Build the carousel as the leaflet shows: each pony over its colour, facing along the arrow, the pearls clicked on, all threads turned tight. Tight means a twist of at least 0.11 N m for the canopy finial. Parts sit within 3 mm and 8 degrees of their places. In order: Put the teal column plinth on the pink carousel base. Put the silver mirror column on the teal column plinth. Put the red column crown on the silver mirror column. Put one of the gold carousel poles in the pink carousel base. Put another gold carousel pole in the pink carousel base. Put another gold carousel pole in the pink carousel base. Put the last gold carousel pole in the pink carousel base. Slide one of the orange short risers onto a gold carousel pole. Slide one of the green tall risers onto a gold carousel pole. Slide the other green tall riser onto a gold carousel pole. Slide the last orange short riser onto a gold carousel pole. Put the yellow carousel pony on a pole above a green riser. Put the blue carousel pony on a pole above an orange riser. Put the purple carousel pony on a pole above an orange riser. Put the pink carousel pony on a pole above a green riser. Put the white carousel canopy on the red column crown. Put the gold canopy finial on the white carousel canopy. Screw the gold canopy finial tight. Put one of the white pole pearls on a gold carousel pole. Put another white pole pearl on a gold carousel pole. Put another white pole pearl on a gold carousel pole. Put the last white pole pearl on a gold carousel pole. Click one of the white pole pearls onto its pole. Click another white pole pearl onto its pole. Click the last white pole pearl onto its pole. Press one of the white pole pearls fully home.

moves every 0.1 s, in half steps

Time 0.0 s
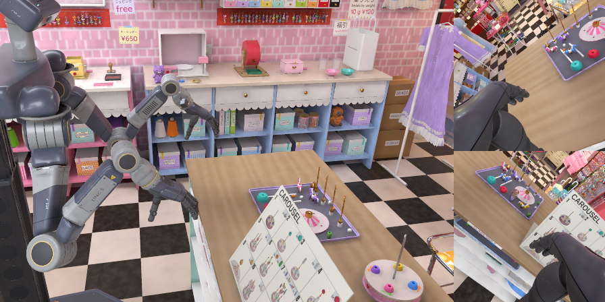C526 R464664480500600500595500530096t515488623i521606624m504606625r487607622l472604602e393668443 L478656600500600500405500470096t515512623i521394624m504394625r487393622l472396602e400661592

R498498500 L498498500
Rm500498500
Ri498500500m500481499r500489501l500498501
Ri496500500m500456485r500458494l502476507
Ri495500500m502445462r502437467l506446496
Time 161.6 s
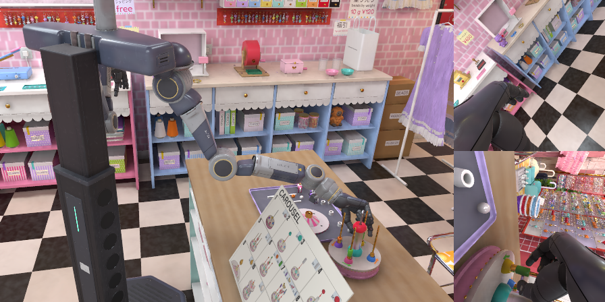C526 R611693500521557421597498525014t515526624i515568626m506543573r490540565l478540558e498650530 L381641686500600500484500401096t515512623i521394624m504394625r487393622l472396602e377655624

R490468514508500501500l500499501
R480470533517500504500
R471476553523500507500
R465484564529500508500l501499501
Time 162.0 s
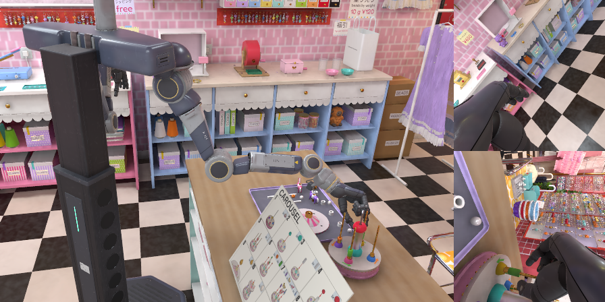C526 R608687508520566428597498524014t515526624i515568626m506543574r490540566l478540559e495652532 L381641686500600500484500401096t515512623i521394624m504394625r487393622l472396602e377655624

R461490566534502509500
R461494568534502509500
R464498570534500509500
R463502568536500509500
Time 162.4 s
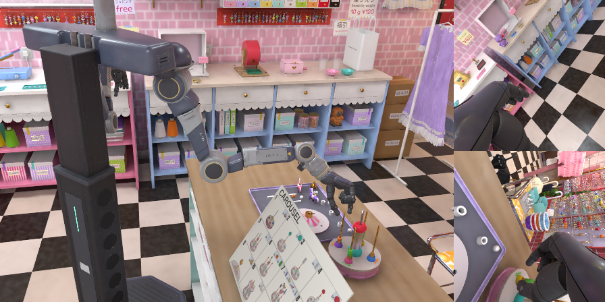C526 R599687524514584447597498524014t515526624i515568626m506543574r490540566l479539560e491655535 L381641686500600500484500401096t515512623i521394624m504394625r487393622l472396602e377655624

R461504568536502509500
R461506568533502507500
R463508566533500507500e484508502
R463510568534500509500e486506500
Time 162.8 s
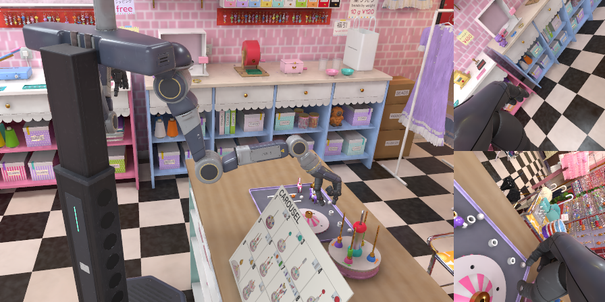C526 R591689540509595471597498523014t515526624i515568626m506543574r490540566l479539560e486656537 L381641686500600500484500401096t515512623i521394624m504394625r487393622l472396602e377655624

R463512568534500509500
R463512568536500509500
R463516566536500509500
R463518566533500507500
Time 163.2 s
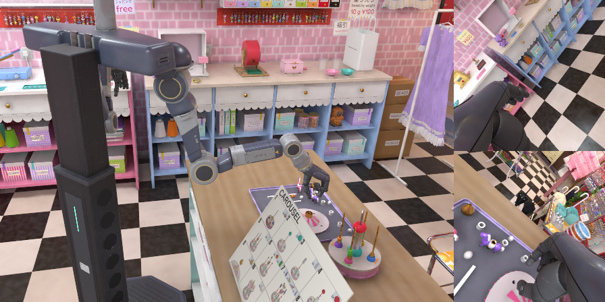C526 R582692556501600497597499522014t515526624i515568626m506543574r490540566l479539560e482658538 L381641686500600500484500401096t515512623i521394624m504394625r487393622l472396602e377655624

R461520568533500507500
R463522566533502507500
R466526559531502508500
R471528551527500506500
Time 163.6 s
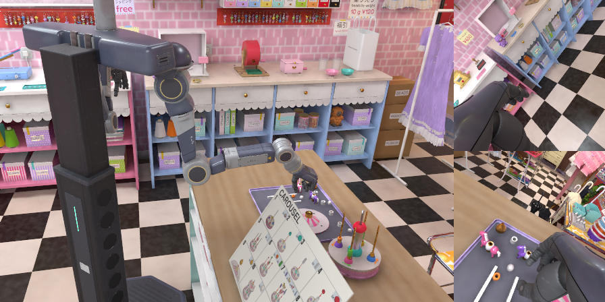C526 R574697572495598521598500521014t515526624i515568626m506543574r490540566l479539560e476660539 L381641686500600500484500401096t515512623i521394624m504394625r487393622l472396602e377655624

R477528540523500505500
R482530529515500504500
R490522516508500501500
R495512505
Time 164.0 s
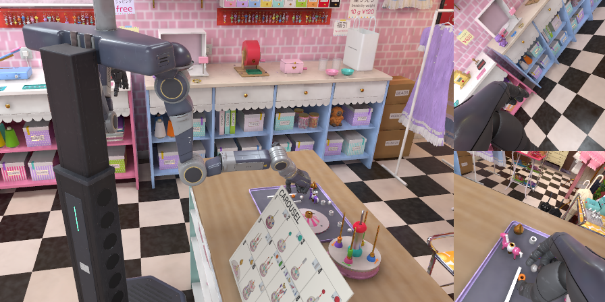C526 R570703579493594533598500521014t515526624i515568626m506543574r490540566l479539560e473660539 L381641686500600500484500401096t515512623i521394624m504394625r487393622l472396602e377655624

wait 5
R500498498
hold
hold
hold
Re506498487
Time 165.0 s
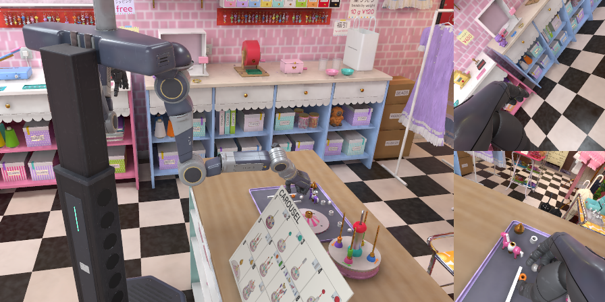C526 R570704579493594533598500521014t515526624i515568626m506543574r490540566l479539560e473660539 L381641686500600500484500401096t515512623i521394624m504394625r487393622l472396602e377655624

Re509498477
Re508498475
Re510498474
R500498500e510496472
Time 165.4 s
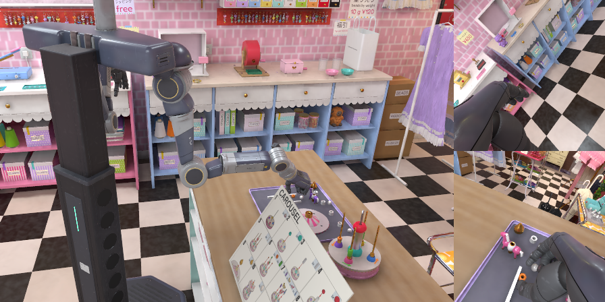C526 R570704579493594533598500521014t515526624i515568626m506543574r490540566l479539560e474660535 L381641686500600500484500401096t515512623i521394624m504394625r487393622l472396602e377655624

Re515494462
Re513492464
Re513492466
Re515490464
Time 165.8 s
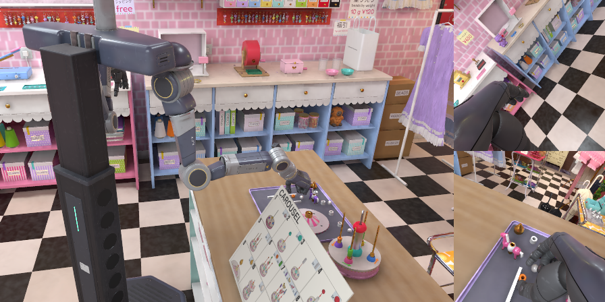C526 R570704579493594533598500521014t515526624i515568626m506543574r490540566l479539560e476658527 L381641686500600500484500401096t515512623i521394624m504394625r487393622l472396602e377655624

Re519488461
Re520484457
Re524480454
Re528476454
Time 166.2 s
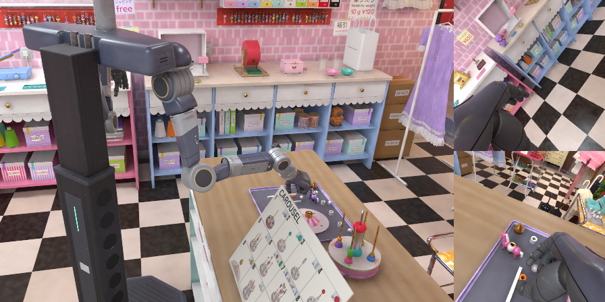C526 R570704580493594533598500521014t515526624i515568626m506543574r490540566l479539560e480655517 L381641686500600499484500401096t515512623i521394624m504394625r487393622l472396602e377655624

Re531472451
Re536466452
Re540460454
Re542456456
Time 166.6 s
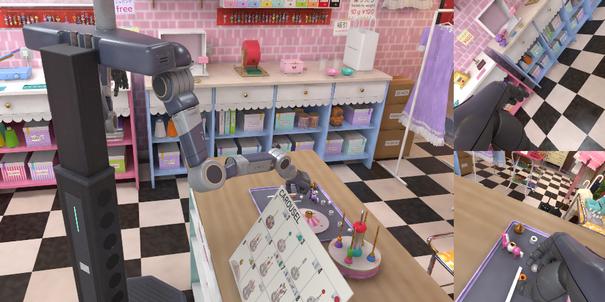C526 R570704580493594533598500521014t515526624i515568626m506543574r490540566l479539560e488648507 L381641686500600500484500401096t515512623i521394624m504394625r487393622l472396602e377655624

Re545452461
Re546450467
Re549448473
Re549444477
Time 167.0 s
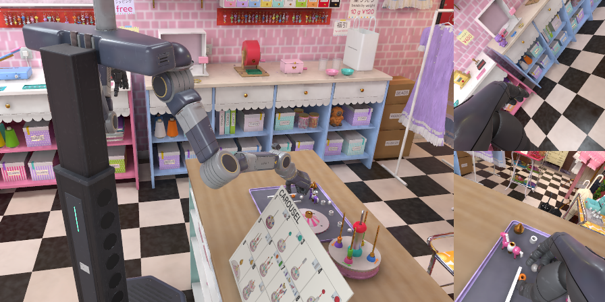C526 R570704579493594533598500521014t515526624i515568626m506543574r490540566l479539560e498637499 L381641686500600500484500401096t515512623i521394624m504394625r487393622l472396602e377655624

Re546446485
R498498498
hold
hold
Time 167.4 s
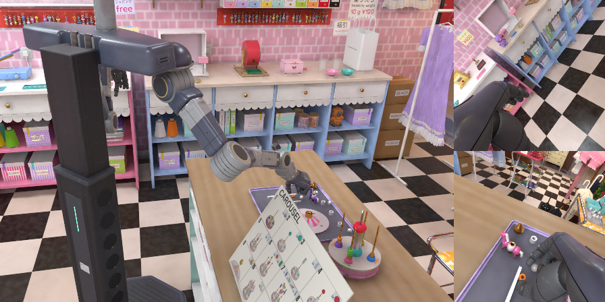C526 R570704579493594533598500521014t515526624i515568626m506543574r490540566l479539560e503630497 L381641686500600500484500401096t515512623i521394624m504394625r487393622l472396602e377655624

R498498500
R498506500
R498516500
R498518500
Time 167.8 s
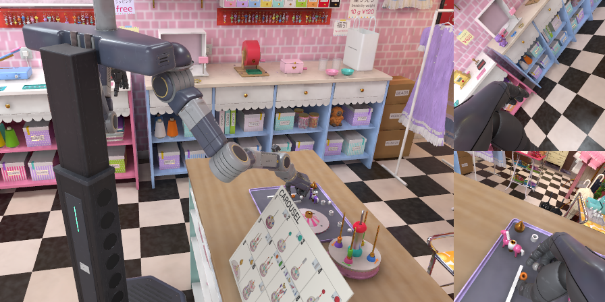C526 R570706580493594533598500522014t515526624i515568626m506543574r490540566l479539560e503631498 L381641686500600500484500401096t515512623i521394624m504394625r487393622l472396602e377655624

R498514500
R498510498
R498506498
hold
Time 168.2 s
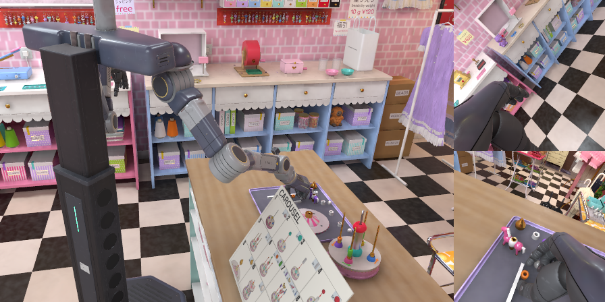C526 R570708580493594533598500522014t515526624i515568626m506543574r490540566l479539560e503632499 L381641686500600500484500401096t515512623i521394624m504394625r487393622l472396602e377655624

R498502498500500502500
hold
Ri500499499
Rt499504500i500494500
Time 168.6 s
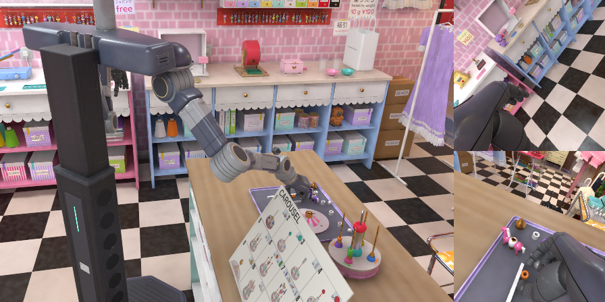C526 R570708580492594534598500522014t515527624i515567625m506543574r490540566l479539560e503632499 L381641686500600500484500401096t515512623i521394624m504394625r487393622l472396602e377655624

Ri500495500
Rt499505500i500495500
Rt500505500i501494500
Ri501494500
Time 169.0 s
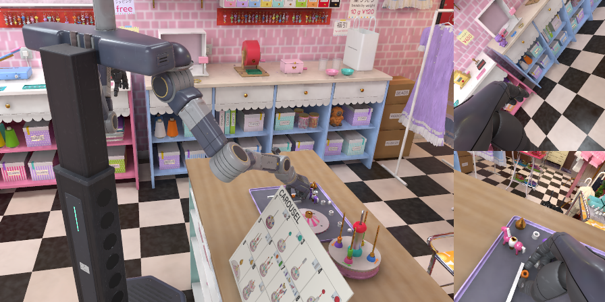C526 R570708580492594534598501521006t515531625i516560626m506543574r490540566l479539560e504631499 L381641686500600500484500401096t515512623i521394624m504394625r487393622l472396602e377655624

R498502500t500505500i501494500
Rt499506500i500494500
Rt500503499i500497499
Rt500504498i500496498m500500498r500500499l500500499
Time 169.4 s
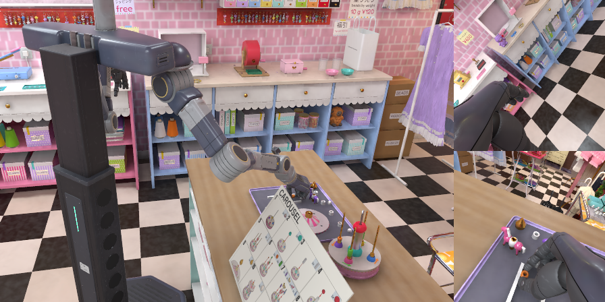C526 R570708580492594533598501521004t515532625i516558626m506543574r490540566l479539560e504631499 L381641686500600500484500401096t515512623i521394624m504394625r487393622l472396602e377655624

Rr500500498l500501498
Ri501498499m500500497r500500497
Rt500504499l500501498
hold
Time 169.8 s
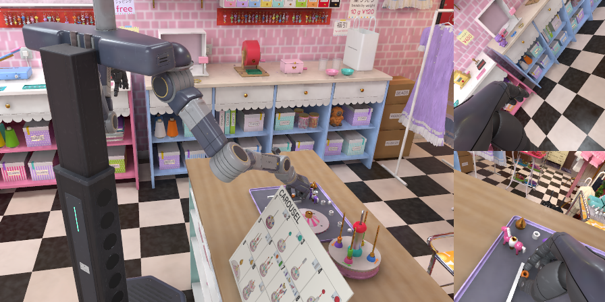C526 R570708580492594533598501522004t515532624i516558625m506543571r490540563l479540557e504632499 L381641686500600500484500401096t515512623i521394624m504394625r487393622l472396602e377655624

R498498498
R498484498
R500462498e506480487
R508442489e513464478
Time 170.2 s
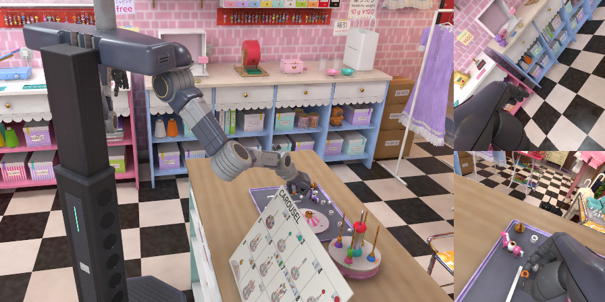C526 R571703579492594533598501522004t515532624i517558626m506543571r490540563l479540557e504630497 L381641686500600500484500401096t515512623i521394624m504394625r487393622l472396602e377655624

R517430477e518450473
R524420468e522436469
R531414461500498500500
R536412454
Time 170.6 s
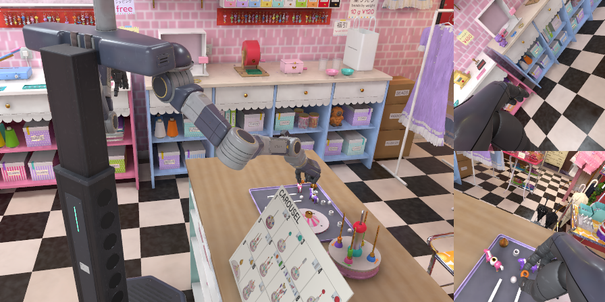C526 R577685572492594533598500522004t515532624i517558626m506543571r490540563l479540557e508616490 L381641686500600500484500401096t515512623i521394624m504394625r487393622l472396602e377656624

R540412452
R542412452
R541414450e502446484
R539420450502498500500e500456488
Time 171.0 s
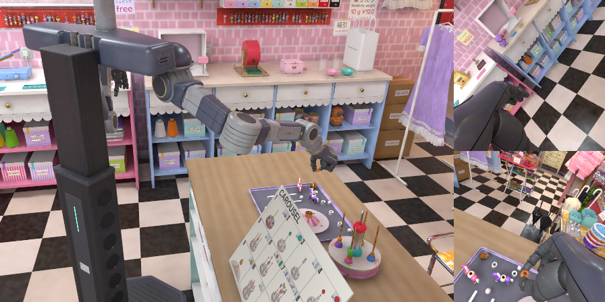C526 R587666561492594533597500522004t515532624i517558626m506543571r490540563l479540557e509602485 L381641686500600500484500401096t515512623i521394624m504394625r487393622l472396602e377655624

R538426452e501466492
R534434457
R531444463
R526458468
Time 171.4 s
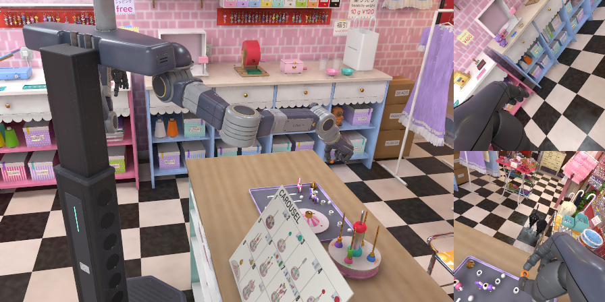C526 R595653552492594534597500523004t515532624i517558626m506543571r490540563l479540557e509597484 L381641686500600500484500401096t515512623i521394624m504394625r487393622l472396602e377655624

R519472475
R508484485t502504499i500497499m500500499
hold
R498498498
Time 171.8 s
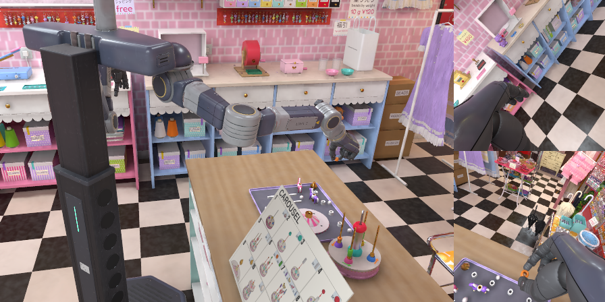C526 R597651549492594534597500523004t516532624i516558625m506544570r490540563l479540557e509596484 L381641686500600500484500401096t515512623i521394624m504394625r487393622l472396602e377655624

hold
hold
B497498502
B491494504
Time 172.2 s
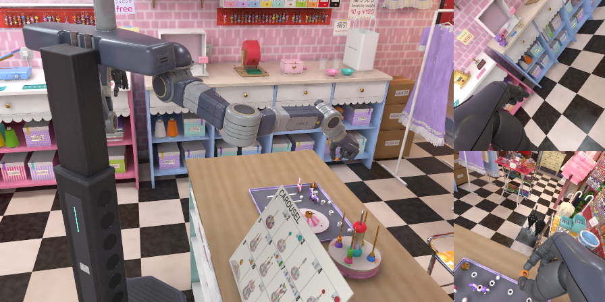C526 R597651550492594534597500523004t516532624i516558625m506544570r490540563l479540557e509596484 L380641686500600499485499401096t515512623i521394624m504394625r487393622l472396602e377655624

Rt500503499 B484489507
B478485510
B472481513
B466478515
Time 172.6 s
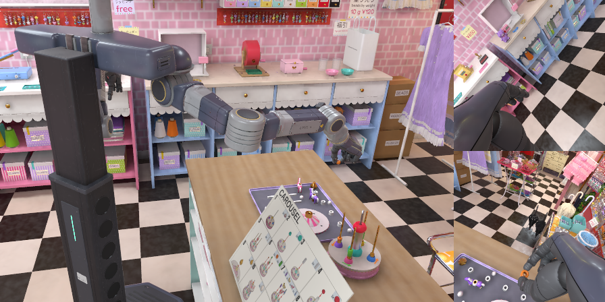C526 R597651543491594533596500527004t516532624i516558625m506544570r490540563l479540557e511596475 L376641671500600499488500401096t515512623i521394624m504394625r487393622l472396602e375655612

R500498500500498500500 B461474518
R498498500 B457471520
B453468522
R499500496 B450466523
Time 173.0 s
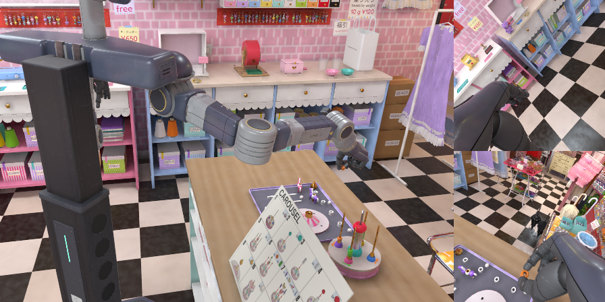C526 R598651531488594532594500534004t516532624i516558625m506544570r490540563l479540557e517596460 L370641646500600499494499400096t515512623i521394624m504394625r487393622l472396602e373655587

B447464525
B445463526
B443461526
B443461526
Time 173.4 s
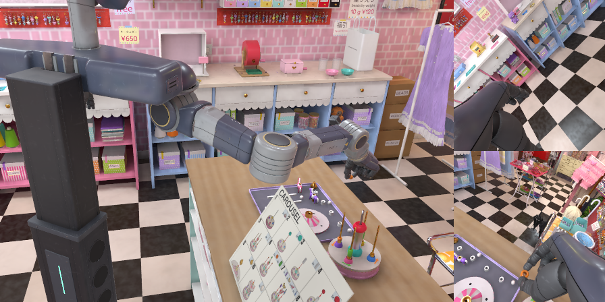C526 R601651517486594532591500541004t516532624i516558625m506544570r490540563l479540557e526596439 L364641612500600500502500400096t515512623i521394624m504394625r487393622l472396602e371655555

B443461527
B444461527
B445462526
Rt499503499 B447464524
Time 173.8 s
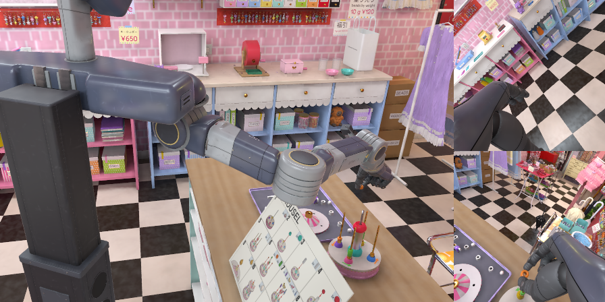C526 R605651503483594530588500548004t516532624i516558625m506544570r490540563l479540557e536596420 L361641578500600500511500401096t515512623i521394624m504394625r487393622l472396602e373655521

B450466523
B454468522
B458471520
B462475517
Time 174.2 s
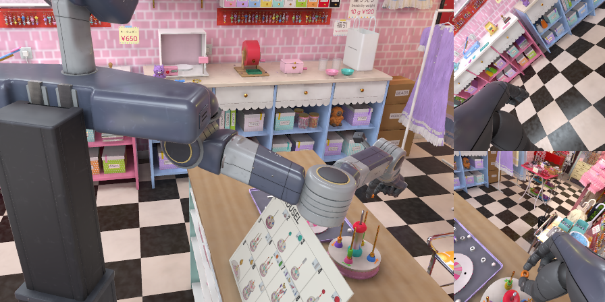C526 R609651491481594529584500554004t515532624i516558625m506544570r490540563l479540557e546596403 L360640551500600500517500401096t515512623i521394624m504394625r487393622l472396602e376655494

B467479515
B472482513
B478486510
B485490507
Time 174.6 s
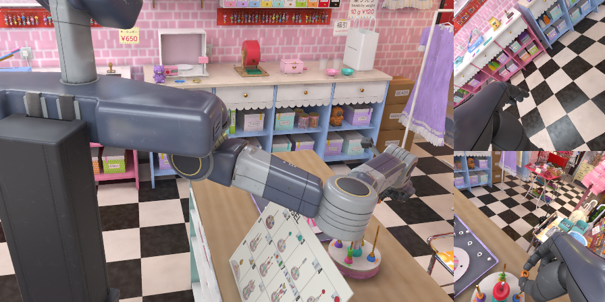C526 R611651485480594529582500557004t515532624i516558625m506544570r490540563l479540557e552596394 L360640535500600500521500402096t515512623i521394624m504394625r487393622l472396602e379655478

B492494504
hold
hold
hold
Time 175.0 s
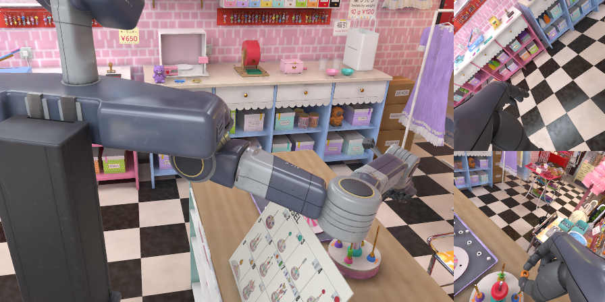C526 R612651485480594528582500557004t515532624i516558625m506544570r490540563l479540557e554596392 L361641535500600500521500402096t515512623i521394624m504394625r487393622l472396602e380655475

hold
hold
hold
hold
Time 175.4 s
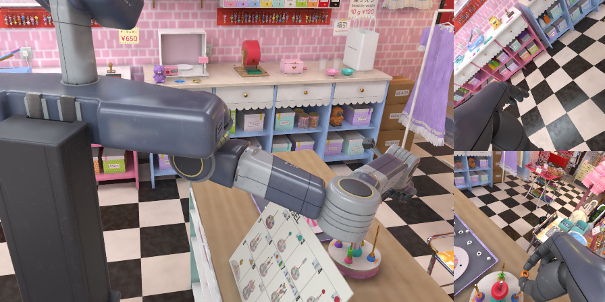C526 R612651485480594528582500557004t515532624i516558625m506544570r490540563l479540557e553596392 L361640534500600500521500402096t515512623i521394624m504394625r487393622l472396602e379655475

hold
hold
R501516496
R507534489500502500500
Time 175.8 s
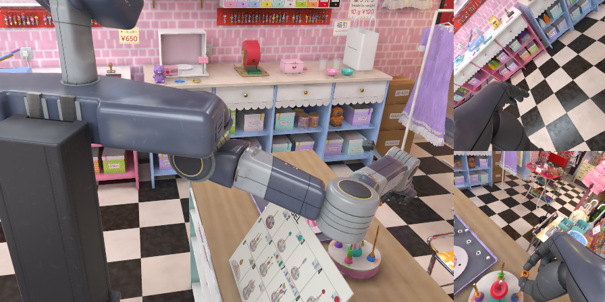C526 R612653484480594528582500557004t515532624i516558625m506544570r490540563l479540557e553597393 L360641534500600500521500402096t515512623i521394624m504394625r487393622l472396602e380655475

R508546489
R509550491
R505546493
R503536493e499516506
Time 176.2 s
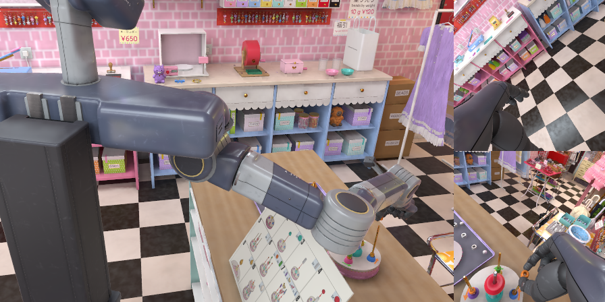C526 R614664483480594528582501557004t515532624i516558625m506544570r490540563l479540557e553605394 L361641534500600500521500402096t515512623i521394624m504394625r487393622l472396602e380655475

R501518496500502498500
hold
hold
hold
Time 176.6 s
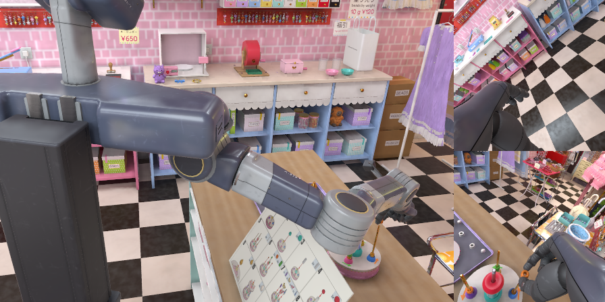C526 R615666482481594528583500556004t515532624i516558625m506544570r490540563l479540557e553605394 L361641534500600500521500402096t515512623i521394624m504394625r487393622l472396602e379656475

R498498498t501504500
hold
R496500499
R496502499504500497500
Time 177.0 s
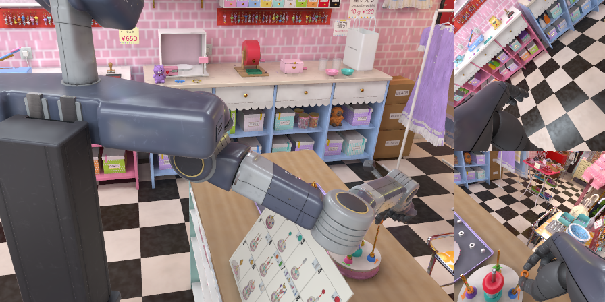C526 R615666483481594529583500556004t515532625i516558625m506544570r490540563l479540557e553605394 L361641534500600500521500402096t515512623i521394624m504394625r487393622l472396602e379656475

R495502497
R497502496
R498504498
R498506498
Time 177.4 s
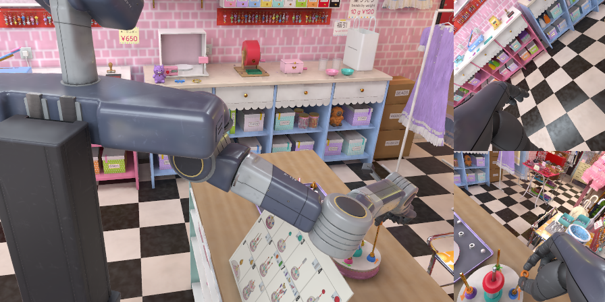C526 R614667482482594530583498556004t515532625i516558625m506544570r490540563l479540557e552607394 L361641534500600500521500402096t515512623i521394624m504394625r487393622l472396602e379656475

R498506498
R498506498
R498506498
R498508498
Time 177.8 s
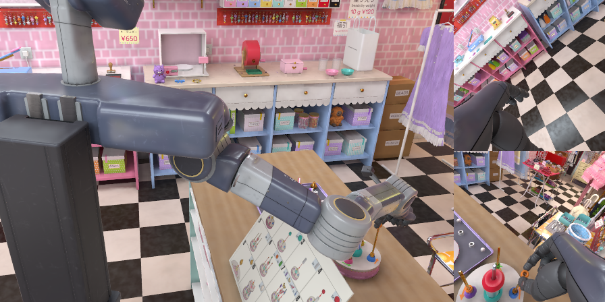C526 R615669482481594530583499556004t515532625i516558625m506544570r490540563l479540557e552608394 L361641534500600500521500402096t515512623i521394624m504394625r487393622l472396602e379656475

R498514500
R498520498
R498530498
R498540498
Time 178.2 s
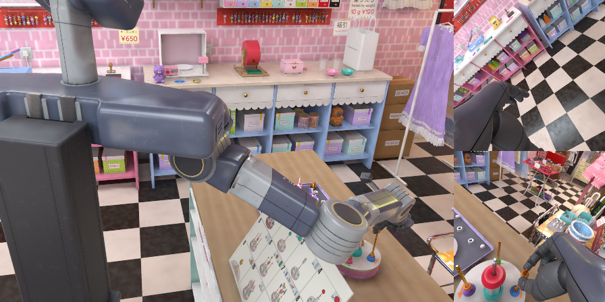C526 R614675482481594530583499556004t515532625i516558625m506544570r490540563l479540557e551611395 L361641534500600500521500402096t515512623i521394624m504394625r487393622l472396602e379656475

R498546498e496522513
R498550498
R498554498
R498554500
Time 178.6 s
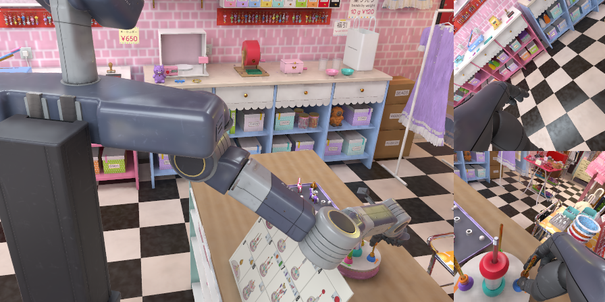C526 R615687482481594530583499556004t515532625i516558625m506544570r490540563l479540557e550618399 L361641534500600500521500402096t515512623i521394624m504394625r487393622l472396602e380655475

R498544498
R498532498500500498500
R498518498
R498508498
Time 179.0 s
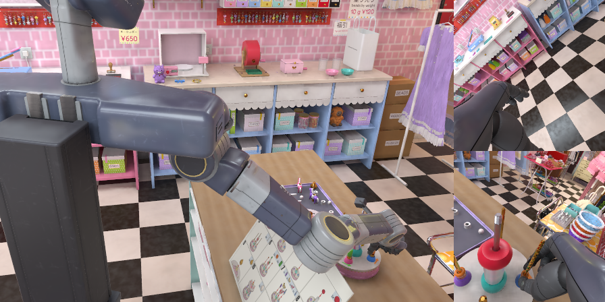C526 R614694482482594530583498556004t515532625i516558625m506544570r490540563l479540557e548623401 L361641534500600500521500402096t515512623i521394624m504394625r487393622l472396602e380655475

R498504498
R498500498
hold
hold
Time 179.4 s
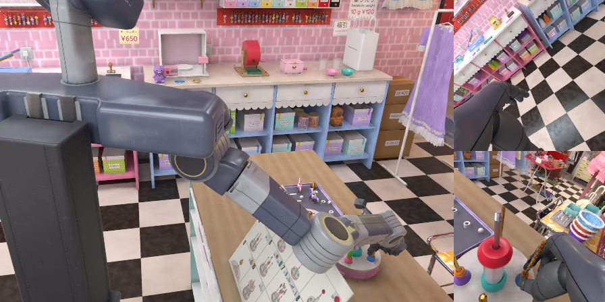C526 R614694482482594530583498556004t515532625i516558625m506544570r490540563l479540557e548623402 L361641534500600500521500402096t515512623i521394624m504394625r487393622l472396602e380655475

Rt501502500i500499500
Rt500499500i500499500
Rt500498500i500501500
Rt500497500i500503500
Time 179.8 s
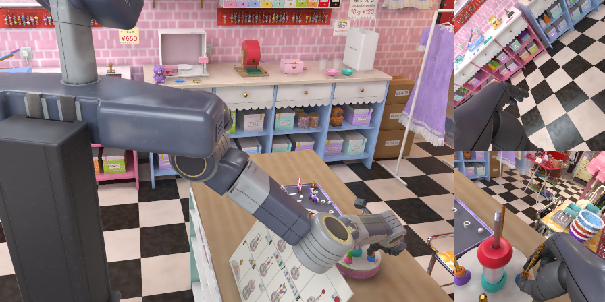C526 R614694482482594530583498556006t516530625i516558626m506544570r490540563l479540557e548623402 L361641534500600500521500402096t515512623i521394624m504394625r487393622l472396602e380655475

Rt500496500i500505500
Rt500495500i499508500m500500501r500500501l500500501
Rt500497500m500500502r500500502
Rm500500502l500500502
